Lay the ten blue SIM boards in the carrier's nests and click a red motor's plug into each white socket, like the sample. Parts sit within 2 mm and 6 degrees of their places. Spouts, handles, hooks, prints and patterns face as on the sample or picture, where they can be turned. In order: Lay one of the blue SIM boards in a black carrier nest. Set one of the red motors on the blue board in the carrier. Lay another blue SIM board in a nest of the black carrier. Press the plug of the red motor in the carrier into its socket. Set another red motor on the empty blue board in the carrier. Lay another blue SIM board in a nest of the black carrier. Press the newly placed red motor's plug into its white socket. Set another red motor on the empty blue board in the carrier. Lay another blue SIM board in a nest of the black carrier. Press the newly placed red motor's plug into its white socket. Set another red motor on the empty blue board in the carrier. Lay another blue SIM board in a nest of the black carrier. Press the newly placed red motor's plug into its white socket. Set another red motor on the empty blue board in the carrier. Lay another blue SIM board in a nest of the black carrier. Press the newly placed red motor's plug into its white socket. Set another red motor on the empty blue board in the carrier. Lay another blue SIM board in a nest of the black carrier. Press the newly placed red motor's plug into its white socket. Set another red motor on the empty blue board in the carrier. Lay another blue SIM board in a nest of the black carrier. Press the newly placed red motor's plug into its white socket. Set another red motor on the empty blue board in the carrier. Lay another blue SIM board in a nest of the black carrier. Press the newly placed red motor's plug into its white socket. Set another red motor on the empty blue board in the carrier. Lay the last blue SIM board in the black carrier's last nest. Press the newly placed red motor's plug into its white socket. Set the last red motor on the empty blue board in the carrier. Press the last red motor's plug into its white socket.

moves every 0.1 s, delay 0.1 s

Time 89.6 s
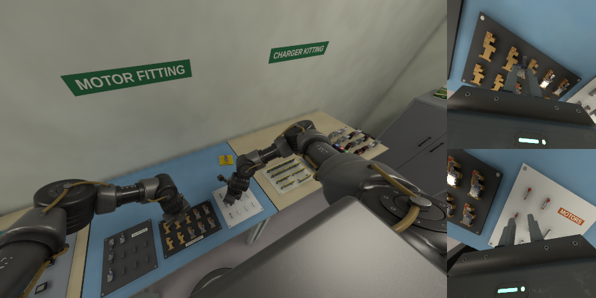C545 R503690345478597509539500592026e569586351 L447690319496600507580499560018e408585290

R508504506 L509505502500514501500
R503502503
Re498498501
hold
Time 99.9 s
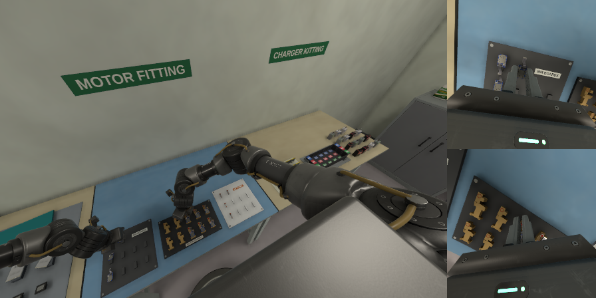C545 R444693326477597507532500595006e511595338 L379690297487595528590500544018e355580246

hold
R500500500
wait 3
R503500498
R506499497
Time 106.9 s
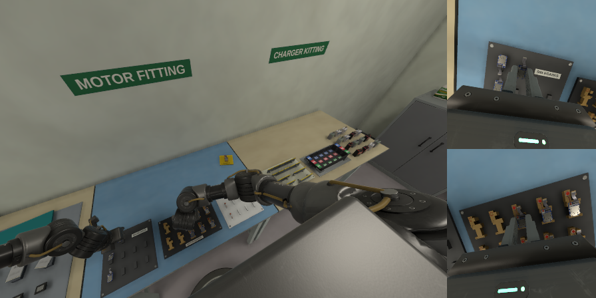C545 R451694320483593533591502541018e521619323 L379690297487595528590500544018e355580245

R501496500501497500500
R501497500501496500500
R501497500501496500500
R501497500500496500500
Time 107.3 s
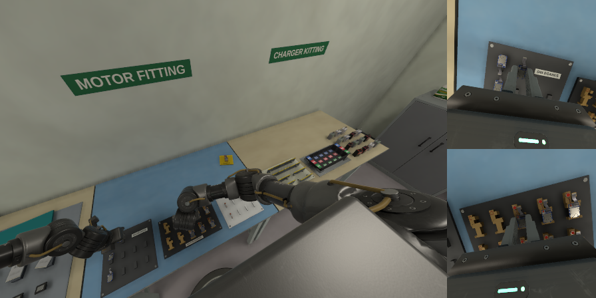C545 R451694320482593533589501545018e521618324 L379690297487595528590500544018e355580245

R501497500500497500500
hold
hold
hold
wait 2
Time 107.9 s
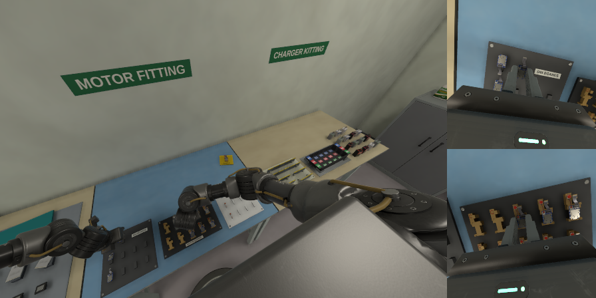C545 R451694320481593532588502547018e522618325 L379690297487595528590500544018e355580245

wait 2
R501497500501499500510
R501497500501499500504
R501496500
R501496499
R501496499
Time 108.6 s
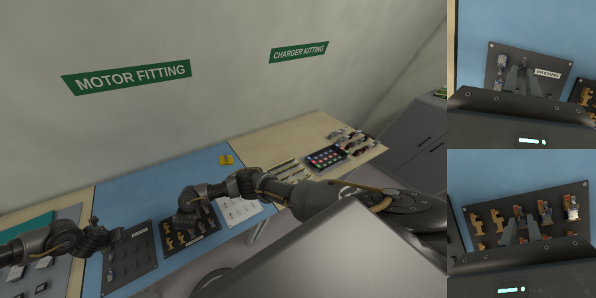C545 R451693320481592533588501547022e521618325 L379690297487595528590500544018e355580246

R500494499
R500494499499497499500
R500496499499492497500
R500499499499484495500
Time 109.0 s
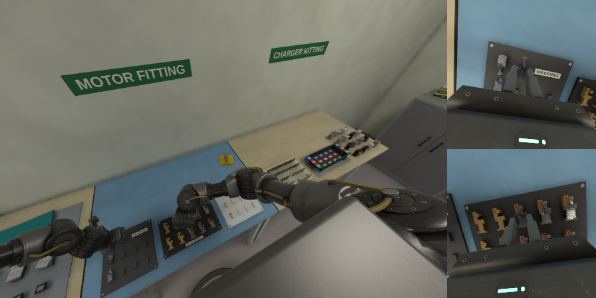C545 R451691320481593531586500551022e521617326 L379690297487595528590500544018e355580246

R500501499498475492500
R500501499497466490500e495480516
R499500499496458490500
R499500498496454491500
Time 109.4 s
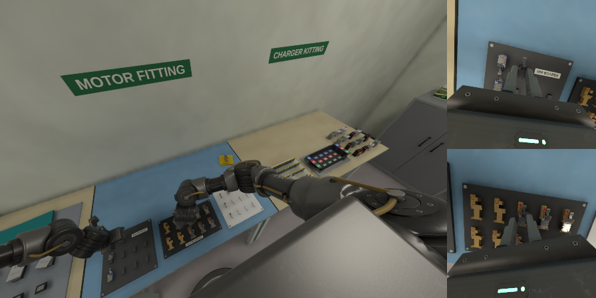C545 R451691319481596520555494583022e519610331 L379690297487595528590500544018e355580246

R499500498496453492500
R499499498496452494500e493479513
R499499497496452496500
R499500498496452499500
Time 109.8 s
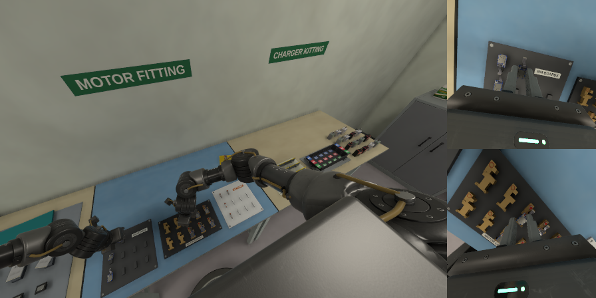C545 R450691319483598502492496600022e517602336 L379690297487595528590500544018e355580246

R499500497495452501500
R499500498496456502500
R499500498496462503500e493487504
R499501499497472503500
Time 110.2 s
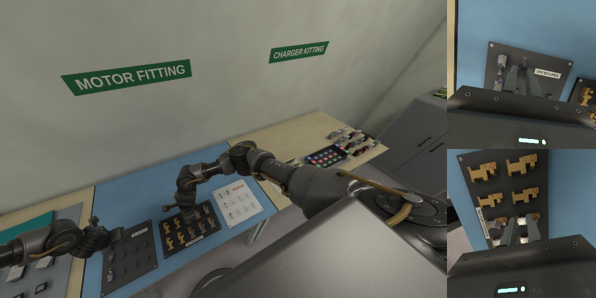C545 R450691317484598486437501578022e515597338 L379690297487595528590500544018e355580245

R500500500498483503500
R500500499499491502500
R501500500
hold
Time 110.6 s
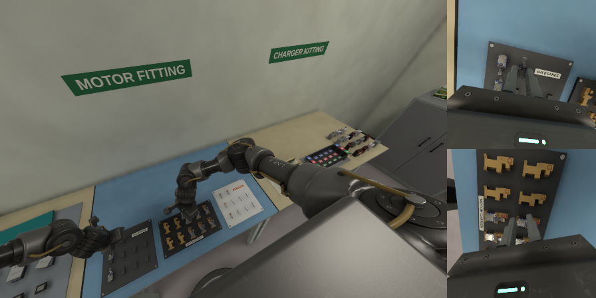C545 R449692318484597482425500566022e514596339 L379690297487595528590500544018e355580246

hold
hold
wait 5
R500502500
R500503499
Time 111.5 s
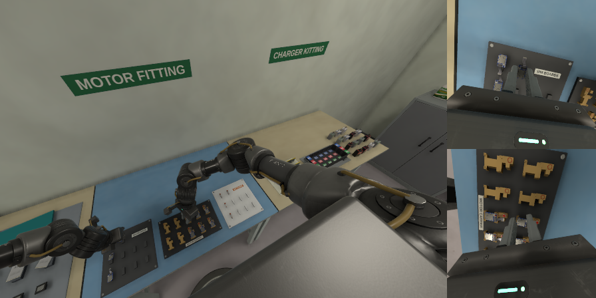C545 R450692318484597482425500566022e515596339 L379690297487595528590500544018e355580246

R500504499
hold
R500503500
R500504500
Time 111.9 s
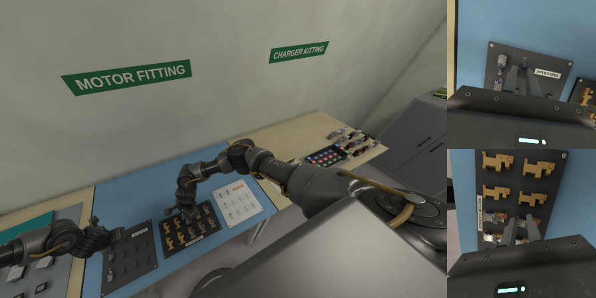C545 R450693318484597482425500566022e514597338 L379690297487595528590500544018e355580246

R500505500
R500507499
hold
R500504500
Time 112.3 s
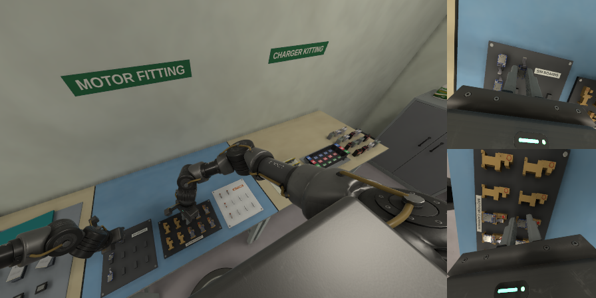C544 R449694318484597482425500566021e514597338 L379690298487595528590500544018e354580246

hold
hold
R500507500
R500510500
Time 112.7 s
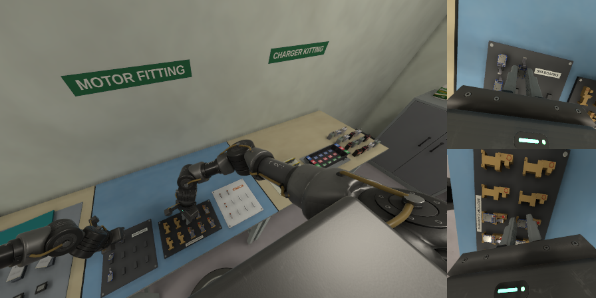C544 R449694318483597482425499566021e514597338 L379690298487595528590500544018e354580246

R500511500
hold
hold
hold
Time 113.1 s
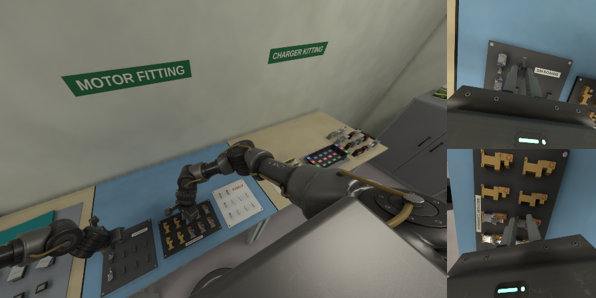C544 R449694318483597483425499566021e514597339 L379690298486595528590500544018e354581246

R500501500 L505499502
R501493501 L512498502
R504488504499503499500 L523497502
R511487510500508499500 L533497500
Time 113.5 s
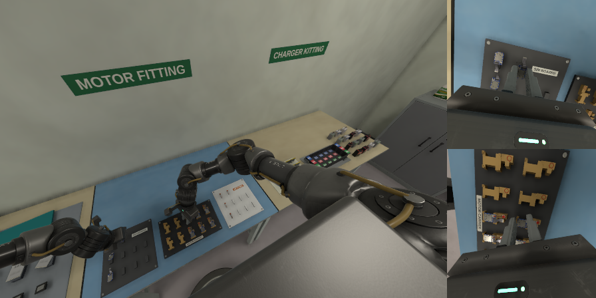C545 R450692318484597482426500567022e516596339 L384689297487595528590500544018e356581247

R521489516501515498500e522493513 L544497499
R530492524501520498500e531494515 L549498500
R537495531501526498500 L551500501
R541499536501529498500 L550501501e529513531
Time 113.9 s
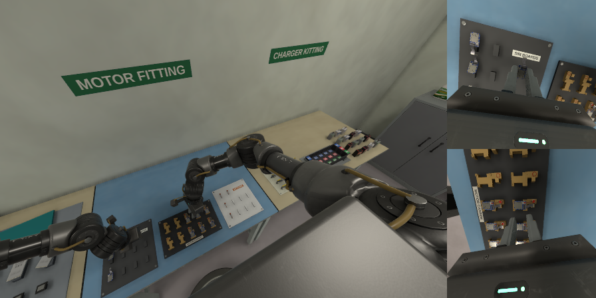C544 R460689327482598488446500584022e527595345 L402689298487595528590500544018e363585257

R543500537501531498500 L550500501e532513532
R543500536501531499500 L550500500e535514531
R543500536501531500500 L550500499e538515528
R543500536501531501500 L550501500e541515527
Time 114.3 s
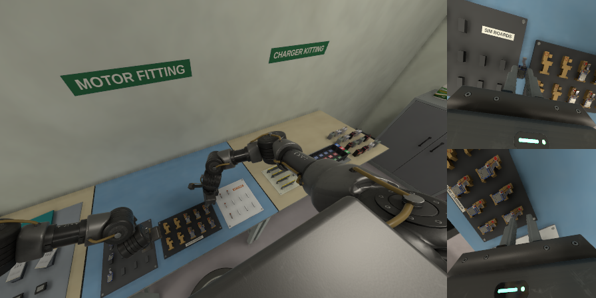C545 R478689342481598497486500599022e547595348 L422689298487595528590500544018e377591269

R543502537501531502500 L550502501e543515526
R543505536500530502500 L550504500
R537507531500526503500 L543506500
R529507525500521503500 L534508500
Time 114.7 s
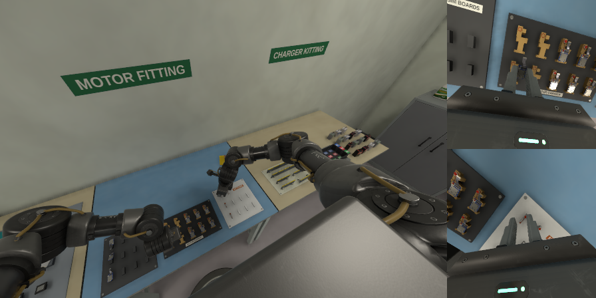C545 R494690356478597506527500596022e564595347 L441690298487595528590500544018e393597277

R519506516501514502500 L522507500
R511504510501509501500 L513505499
R504502504
L501501500
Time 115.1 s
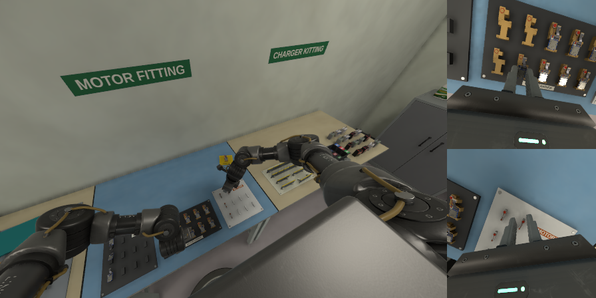C545 R500692361478597510541500591022e570596346 L447692298486595528590500545018e400600279

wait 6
R500500500
hold
hold
R500503500500501500494 L500502500
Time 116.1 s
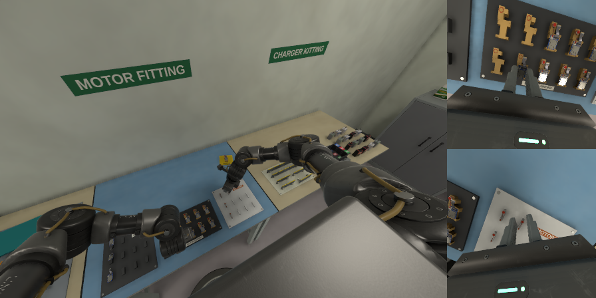C545 R500692361478597510540500592022e570596346 L447692298487595528590500544018e400600279

R499506500 L500505500
R499507500499501500500 L500507499
R499506500 L500507499
R500504500 L500505500
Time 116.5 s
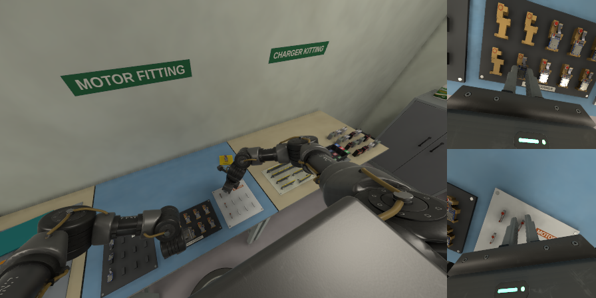C545 R499694361478597509541501591016e569597345 L447695298487595528590500544018e400601278

L500503500
R500501500
hold
hold
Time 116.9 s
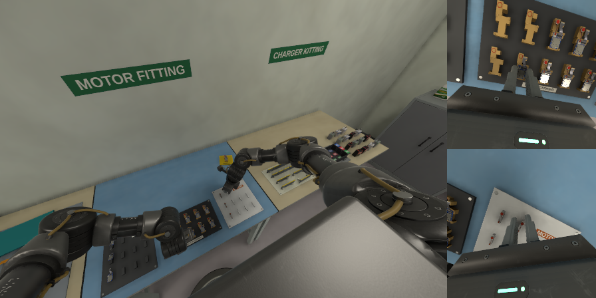C545 R499695361478597509541501591016e569598345 L447695298487595528590500544018e400602278

hold
R500499500501500500491 L500500500500500500510
hold
hold
hold
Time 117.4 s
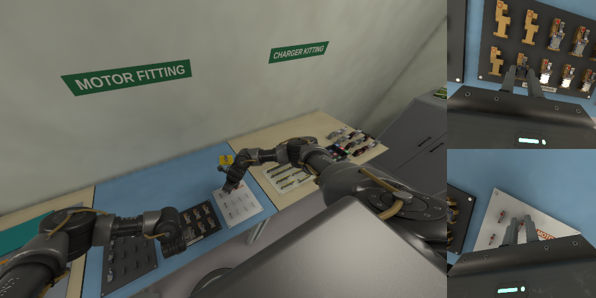C545 R499695361478597510541500591006e569598345 L448695298487595528590500544028e400601278

R500500500500500500497
R500499500 L500495500
R500498499 L499490499
R500494500500500500507 L495487498
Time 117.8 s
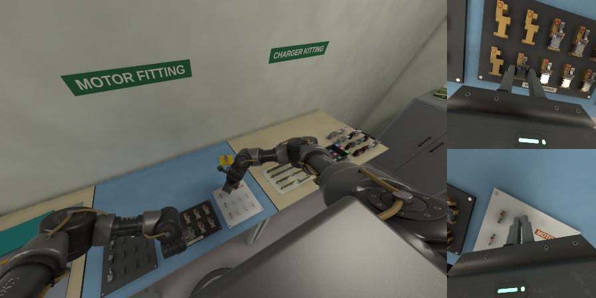C545 R499695361478597510541500591005e569598345 L448694298487595528590500544028e400601279

R499491499 L489488495
R494489496e496493505 L481490490
R488490489 L472492486
R479491480499499499500 L465495482
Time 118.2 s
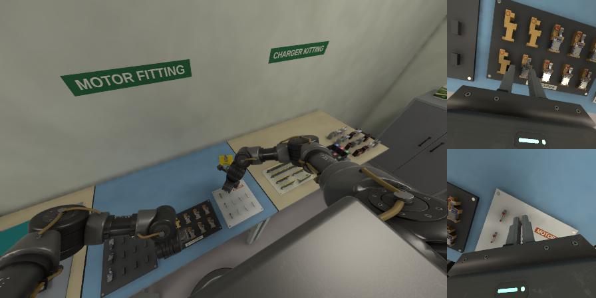C545 R498691360478597510541500591006e568595346 L442689295487595528590500544028e392598277

R471493472499498499500 L460497479
R464496465500497500500 L458499478e459490474
R460498460500497500500 L458500478
R457499458500497500500 L459500479
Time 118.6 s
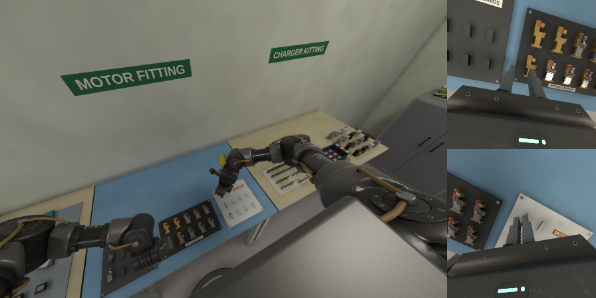C545 R487689348478597509539500592006e558599346 L427688287487595528590500544028e377594267

R456499458500497500500e455511493 L458500478
R457500459500497500500e454510491 L458500478
R456500458500497500500e453509488 L457500478
R456500458500497500500e452510485 L458500478
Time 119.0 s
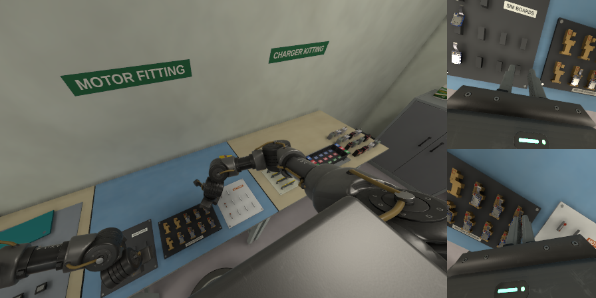C545 R469689332478597508535500594006e540603342 L410689279486595528590500544028e361590250

R457500458500497500500e452509482 L459499479
R458502458500497500500e452510479 L459502478e475489447
R458504459500497500500e454509476 L459504479e479493444
R463506464e460508476 L464507481e485496452
